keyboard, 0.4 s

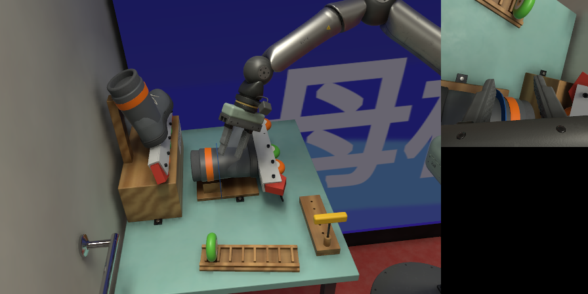R -20 629 847, -38 84 -40, -77 -52 -36, 46. Base. Camera 833, -4 58 81, 100 7 0

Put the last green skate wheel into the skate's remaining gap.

> a33 f29 s79 k9 e13 l21
